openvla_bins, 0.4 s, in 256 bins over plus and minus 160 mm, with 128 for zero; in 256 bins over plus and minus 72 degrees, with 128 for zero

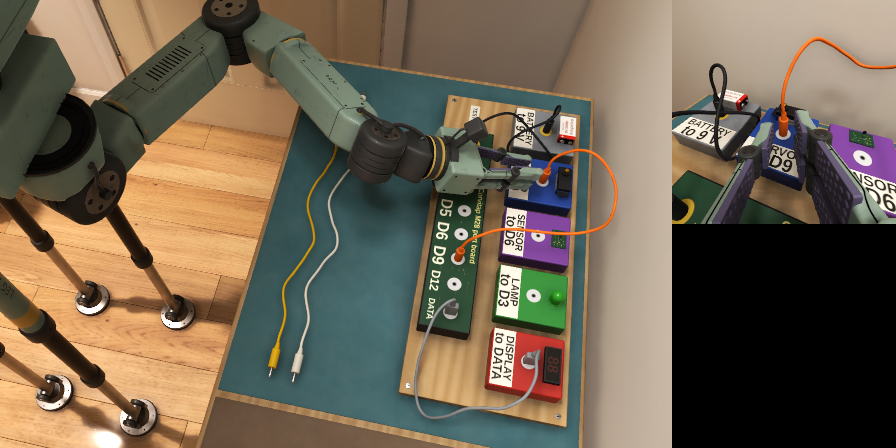R 283 -83 1015, 92 7 38, 14 85 -51, 21. Base. Camera 1786, -1 -48 -88

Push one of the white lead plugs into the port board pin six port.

86 119 64 110 117 131 44 128 128 128
